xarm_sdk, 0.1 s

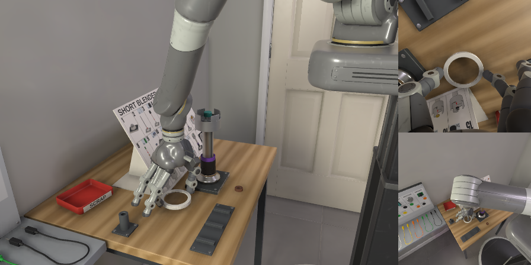R 491 180 816, 2 1 -100, 51 86 2, 84, tips 0 -57 176, 30 110 168, 0 50 178, -30 110 168. Base. Camera 142 885 1326, 33 -86 -38, -94 -35 -1
arm.set_servo_cartesian([491.2, 179.5, 815.5, 178.8, 0.4, 149.3])
arm.set_gripper_position(468)
arm.move_thumb(0.0, -57.1, 176.0)
arm.move_index(30.3, 110.1, 167.9)
arm.move_middle(0.0, 50.1, 178.1)
arm.move_ring(-30.3, 110.1, 167.8)
base.move(0.0, 0.0, 0.0)

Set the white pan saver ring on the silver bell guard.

arm.set_servo_cartesian([485.5, 178.1, 854.4, 178.9, 0.3, 149.3])
arm.set_gripper_position(387)
arm.move_thumb(0.0, -53.2, 176.1)
arm.move_index(30.3, 107.7, 169.0)
arm.move_middle(0.0, 44.9, 178.0)
arm.move_ring(-30.3, 109.1, 168.5)
